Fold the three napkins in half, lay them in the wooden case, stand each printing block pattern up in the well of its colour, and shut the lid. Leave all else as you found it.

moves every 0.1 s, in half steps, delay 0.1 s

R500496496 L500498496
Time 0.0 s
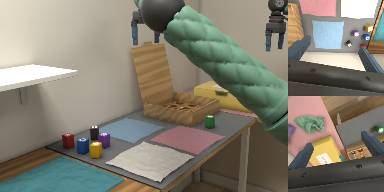C515 R655553649500600500426500433110e771534614 L499538592500600500426500433110e510504467

R500496496 E507511
E525536
E547568
E563591
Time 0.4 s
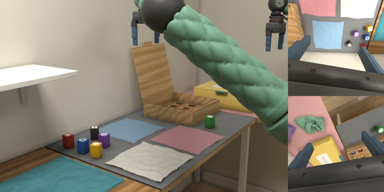C515 R655553648500600500426500433110e771534614 L499538592500600500426500433110e510504467

E565595
E552576
hold
hold
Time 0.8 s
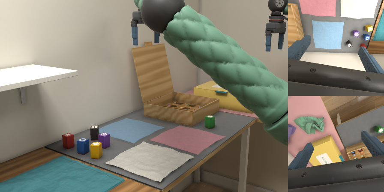C515 R655553648500600500426500433110e771534614 L499538592500600500426500433110e510504467

hold
hold
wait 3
B501500501
B506500504
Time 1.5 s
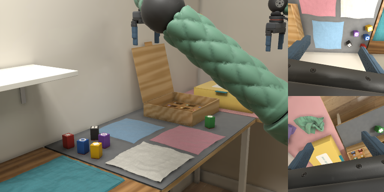C515 R655553648500600500426500433110e771534614 L499538592500600500426500433110e510504467

B512500509
B519500514
B524500518
L499498499 B529501522
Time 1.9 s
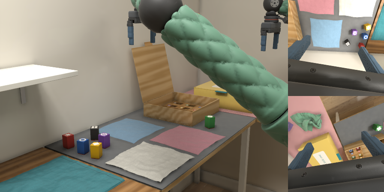C515 R647553651500600500427500431110e764533620 L493538591500600500427500431110e507504467

B532501524
R503494494 B536501526
B535501526
B534501526
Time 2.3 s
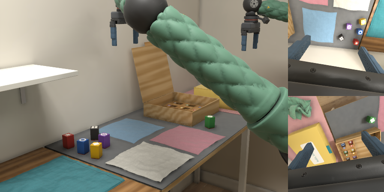C515 R621553660500600500433500426110e737534640 L472538588500600500433500426110e495504465

B531501524
B527500520
B522500516
B516500512
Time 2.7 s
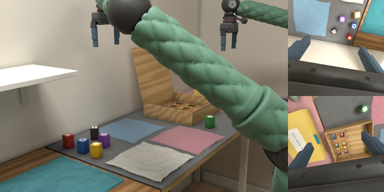C515 R601554665500600500437500422110e722534650 L457539585500600500437500422110e488504463

B509500507
hold
hold
hold
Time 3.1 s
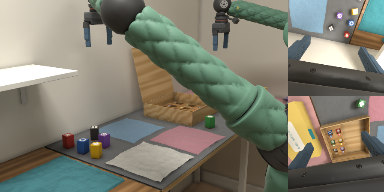C515 R594553667500600500439500421110e715534655 L451538583500600500439500421110e485504462

hold
hold
R496506488e487510510 L511510504
R496512475500500500494e485524517 L526518511500500500494
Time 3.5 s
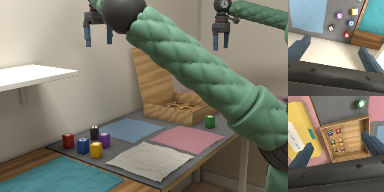C515 R594553667500600500439500421110e714534655 L451538583500600500439500421110e485504462

R496520465e483530521 L538526516
R492524460500500500489e483528521 L543532520500500500489
R490530455 L551540524
R488534451500500500494 L554546527502500499494
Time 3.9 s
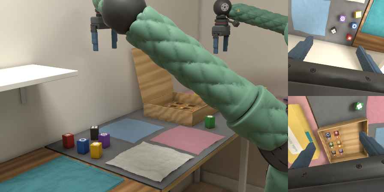C515 R592559660500600500439500421099e713540658 L459545588500600499439499421099e485504464

R487536444 L559548531
R486542440500500500494 L566554533500500500494e503510540
R487544437e485496504 L571558536e507508548
R487544437500500500493e482492503 L570558539500500500494e505510549
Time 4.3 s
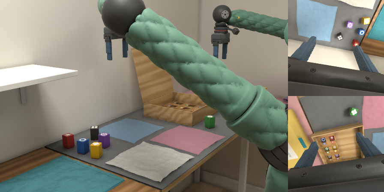C515 R590566650500600500439500421087e712541659 L470555594500600500439500421087e485505468

R484546434e479492506 L573562540e503514553
R482548431500500500494e475492507 L576566540502500499493e504516558
R482550431e472490506 L577566541e506518561
R483548432498500501493e470490508 L577562541502500499493e509518564
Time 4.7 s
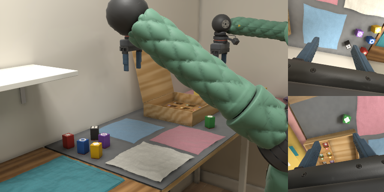C515 R586577637500600500439501421074e709539659 L486569603500600499439500421074e487506476

R485548431e468488507 L579564540
R486548433500500500494e463486508 L576562540500500500494
R486546435500500500500e459486506 L572560538
R486544435500500500495e456484506 L570558539501500502495
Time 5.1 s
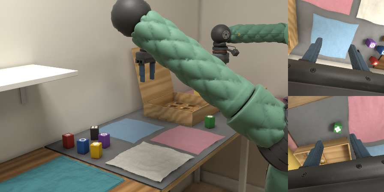C515 R583588624500600500439500421061e703536660 L502582612500600499439500420061e489507487

R485542438e458484507 L568556536
R486540443498500501495e456484506 L564552534502500499495
R489536446 L558548529
R489534450500500500497 L555544529502500499497
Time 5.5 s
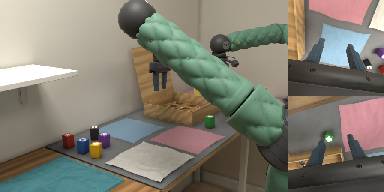C515 R580599610500600500439500421051e693531661 L518596621500600500439500420051e494511501

R490530457 L548538523
R491524462 L541534521
R493518468 L533526517
R496514475 L526518510
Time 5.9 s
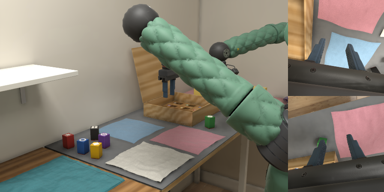C515 R578605603501600500439501421048e686529661 L526604626500600500439500420048e496513508

R498506484 L514508505
R500500493500500500497e493500500 L506500501500502500497
R500498497500500500497e497500500 L500496497500500500497e505506514
R500498497
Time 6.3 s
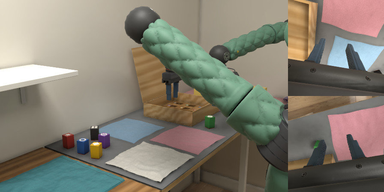C515 R577607600501600500439500421048e684528661 L530607628500600500439500421045e498514511

L500496497
hold
hold
hold
R500496497
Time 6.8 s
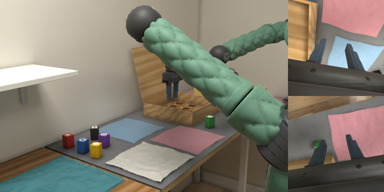C515 R577607600500600500439500421045e684528661 L530607628500600500439500420045e498514511

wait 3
R499494496 L499494496
L500494493
L501494494
hold
hold
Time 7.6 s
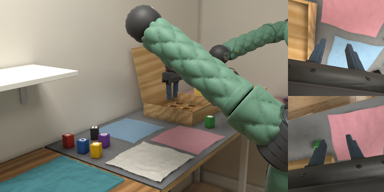C515 R577606599500600500439500421045e683527661 L529607628500600500439500420045e498514510

R507518492 L510520500500502500500
R510542487500504500500 L520542503500504500500
R515562486 L528562504500506500500
R515570486500504500497e484556528 L529568505501506502497e504536542
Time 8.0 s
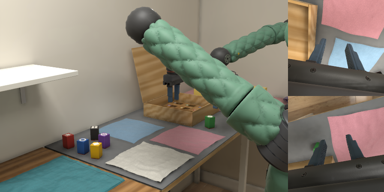C515 R578611598500600500438500421045e683529662 L532611628500600500438500421045e498516513

R515572486500504500497 L529572505e506538544
R510568490500504500500 L525568506500502500500e504540542
R507560492 L515560503e501540537
R505556494501500502497e484552522 L510556503e502540532
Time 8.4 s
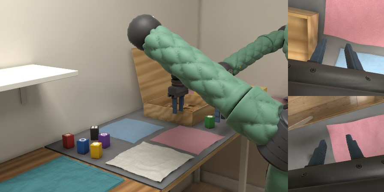C515 R581628596501600500436500423045e678538666 L538628630500600499436500423042e499523521

R502552496501500502497e488568524 L507552502e500540530
R502550496e487560520 L507550502e499540528
R500540497e487534513 L506540501e498534524
R502526496 L503526500e499526518
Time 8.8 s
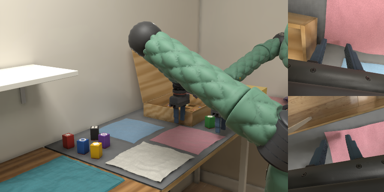C515 R581639596500600500436500423042e675548670 L539640631500600499436500423042e499528525

R502512496 L500512497
hold
hold
hold
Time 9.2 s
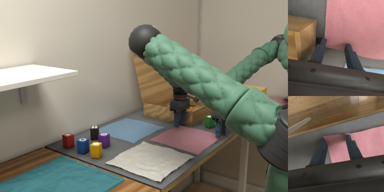C515 R582642596500600500436500423042e674549670 L539642631500600500436500423042e499529526

R499500498 L500500497
R499502498 L500502497
R499506498 L499504498
R499506498 L500504500
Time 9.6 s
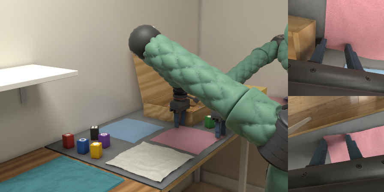C515 R581643596500600500436500423042e674549670 L539643631500600500436500423042e499529526

R499506498 L502506499
R499506498 L500506497
R499506496 L500504497
R499504496 L499502498
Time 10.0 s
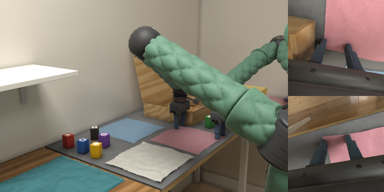C515 R581645596500600500436500423042e673550671 L539645632500600499436500423042e499530527

R500500497
hold
hold
R500500497500500500495 L500500497500500500495
hold
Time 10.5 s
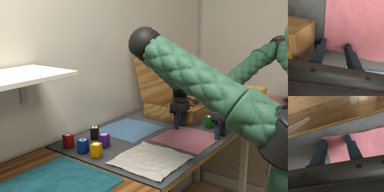C515 R581645596500600500436500423042e673551671 L539645632500600500436500423042e499531527

R500500497500500500495
hold
hold
hold
R500500497500500500493 L500500497500500500493
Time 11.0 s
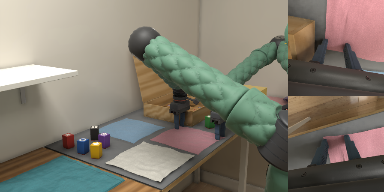C515 R581645596500600500436500423037e673551671 L539645632500600500436500423037e499531527

hold
hold
hold
hold
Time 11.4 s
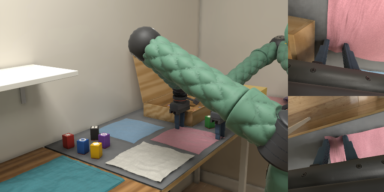C515 R581645596500600500436500423030e673551671 L539645632500600500436500423031e499531527

hold
R502500499500500500494 L500500497500500500494
hold
hold
R500500497
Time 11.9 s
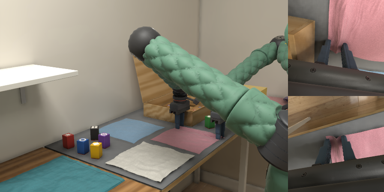C515 R581645596500600500436500423025e674551671 L539645632500600500436500423025e499531527

R500500497500500500494 L499500498501500502493
hold
hold
hold
R500500497502500499493 L500500497500500500494
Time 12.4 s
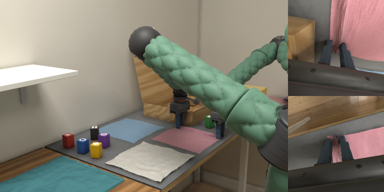C515 R581645596500600500436500423019e674551671 L539645632500600500436500423018e499531527

hold
hold
hold
R500500497500500500496 L500500497500500500495
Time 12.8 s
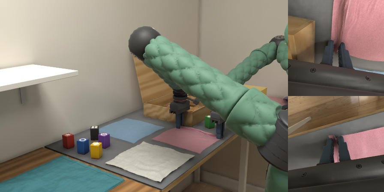C515 R581645596500600500436500423012e673551671 L539645632500600500436500423013e499531527

hold
R500500497500500500497
hold
L500500497500500500495
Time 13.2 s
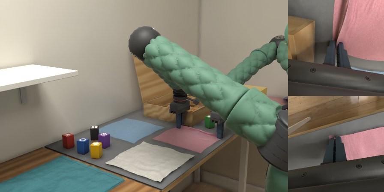C515 R581645596500600500436500423002e673551671 L539645632500600500436500423006e499531527

hold
hold
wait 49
R500492497 L500492497502500499500
R498484494502500499500 L499484496
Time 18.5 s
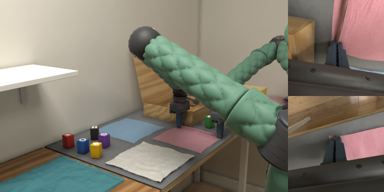C515 R581645596500600500436500423002e673551671 L539645632500600500436500423002e499531527

R495474491503500498500 L495474494503500498500
R494470489503500498500e484478495 L494470489503500498500
R493468488505500496500 L492468486505500496500
R491466485506500495500 L491468485506500495500
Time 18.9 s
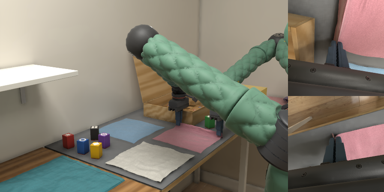C515 R580640595502600503436503423002e670545670 L538640630502600502436503423002e496528522

R488466481507500492500 L487466483510500493500
R484468479508500491500 L485466481510500493500e473502465
R484470479511500491500 L483468478511500491500e471504462
R483470478513500490500 L483470478513500490500e467510460
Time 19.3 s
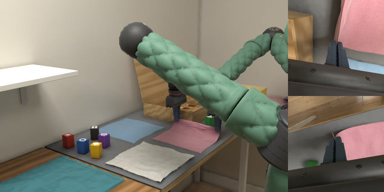C515 R577633591507599509436511424002e659537667 L535633627507599509436512424002e491526513

R485472477513500490500 L485474477511500489500
R483476475513500487500 L483476478511500489500
R482478476515500486500e421460470 L482478476516500488500
R480478475516500488500e419458464 L480478475517500487500
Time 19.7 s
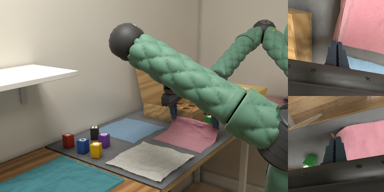C515 R573629587515597517437522425002e648530663 L532629623514598517437522425002e485527505

R482482473517500487500 L481480472517500487500
R482486473517500487500 L482484473516500485500
R480496475515500486500 L480496475516500485500
R479502473515500486500 L479504473516500485500
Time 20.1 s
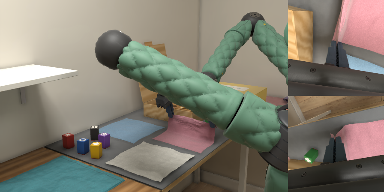C515 R569626582524593529440537429002e631521654 L527626618524593529441537429002e476531491

R479508473517500487500 L479508473517500487500e461550446
R480512470517500487500e401490447 L479510473517500487500
R480516470516500485500 L481514472517500487500
R480518470517500487500 L481518472517500487500
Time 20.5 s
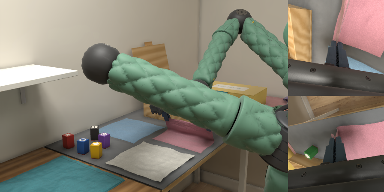C515 R565628577533586539445551434002e612517644 L523628612533586539445551434002e468539478

R481524472517500487500 L481526472516500485500
R481530475517500487500 L479530473516500485500
R482534476515500486500 L480534475516500488500
R483534478513500490500e423526456 L484534479514500489500
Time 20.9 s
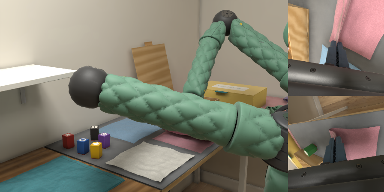C515 R560634571542576549451564442002e593518633 L518634607541577549451564441002e461553466

R489530483508500494500e441524462 L489530483510500493500
R493526488505500496500e456526476 L492526486506500495500
R495518491503500498500 L495518491
R497514492 L498514494502500499500
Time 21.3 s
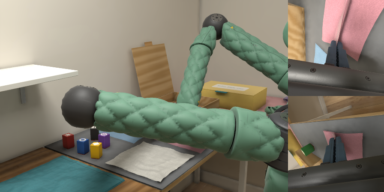C515 R557641568545571554454570445002e580522625 L515641603545571554454570445002e457564458

L500506497
hold
hold
hold
hold
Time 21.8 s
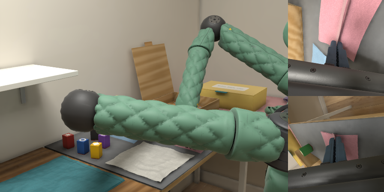C515 R557642567545571554454570446002e578524623 L515643602545571554455571446002e457567456

R503500500
R504500502 L502498503
hold
L504498502
R503498500502500499500
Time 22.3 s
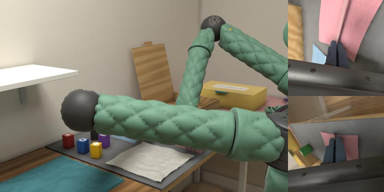C515 R557643567545571554454570446002e578524624 L515643603546571554455571446002e457567457

hold
R503496500500500500505 L503496500500500500510
L504496502500500500505
R504494502500500500511 L505494504500500500511
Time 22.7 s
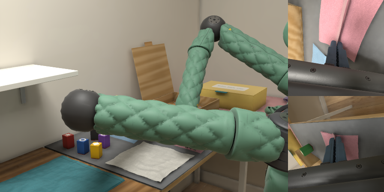C515 R557642567546570554455571446002e577524623 L515643603546571554455571446002e457567457

R505494504 L505494504
R506492505500500500508 L506492505500500500517
R506492505 L506492505
R506494505498500501505 L505494504500500500504
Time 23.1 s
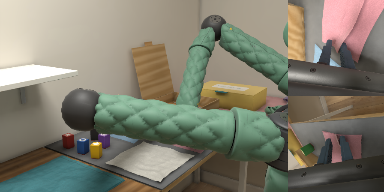C515 R558641568546570554455571446021e579523624 L516641604546571554455571446022e457567458

R505494504 L505492504
R505494504 L505494504
hold
hold
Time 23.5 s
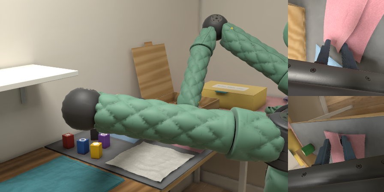C515 R558640569546571554455571446026e580522625 L516641604546570554455571446026e457566458

hold
R500498497 L502498499
R498498494 L499498496e500506503
R497498492 L497496492e500502500
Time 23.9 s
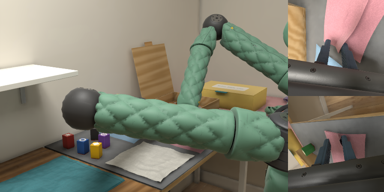C515 R558640568546571554455571446026e580522625 L516641604546570554455571446026e457566458

R495496491 L495494491e498508494
R493496488 L493496488498500501500e497516492
R492496486498500501500 L492498486e496516488
R492496486 L492496486500500503500e497512490
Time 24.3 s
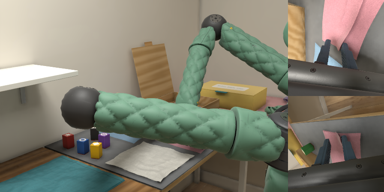C515 R556640566546571554455571446026e578523623 L514640602546571554455570445026e457565456

R492494486498500501500 L492494486498500504500
R489492483495500504500 L492492483495500504500
R485490481493500508500 L489490479494500505500
R483486478490500510500 L485486474489500509500
